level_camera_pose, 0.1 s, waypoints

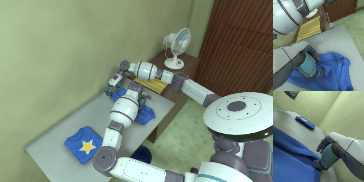R -202 933 955, -22 95 -23, -66 -32 -68, 36, tips 22 30 153, 30 86 154, 6 87 154. L 29 928 808, -6 98 -18, -28 -19 -94, 37, tips 22 -29 153, 30 -87 154, 6 -87 154. Camera 970, 0 69 73, 100 0 0
R450733489478595477434468432036t500500500i500500500m500500500 L507732452494598482472481406037t500500500i500500500m500500500

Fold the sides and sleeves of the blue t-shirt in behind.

R450733489482597481432474431037 L508732453495599487472486405038i500499500
